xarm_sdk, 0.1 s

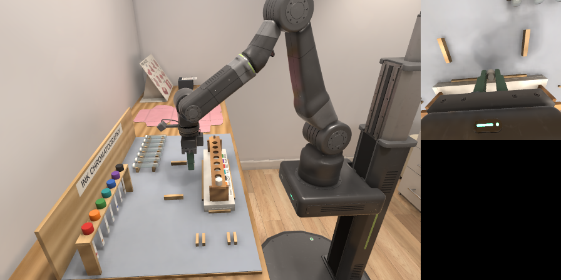R 533 40 68, 0 0 -100, -1 -100 0, 19. Base. Camera 479 782 539, -2 -89 -46, -100 3 -3
arm.set_servo_cartesian([533.2, 40.2, 67.7, 179.9, -0.2, -0.3])
arm.set_gripper_position(144)
base.move(0.0, 0.0, 0.0)

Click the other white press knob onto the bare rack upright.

arm.set_servo_cartesian([514.4, 10.0, 100.0, 179.9, -0.2, -0.3])
arm.set_gripper_position(0)
base.move(0.0, -0.2, 0.0)
